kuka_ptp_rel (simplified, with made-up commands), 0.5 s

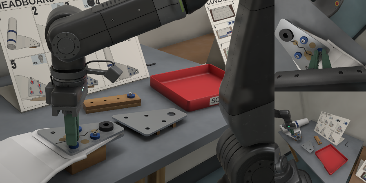R joints -69 11 99 0 69 12, 249 306 76, 0 0 -100, -84 54 0, 9. Torso joints 319. Base. Camera -519 575 530, 81 -44 -40, -47 -88 1

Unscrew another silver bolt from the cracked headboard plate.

PTP_REL {A1 0.06, A2 0.13, A3 -0.19, A4 0.05, A5 0.29, A6 -63.99}
GRIP(0.3)
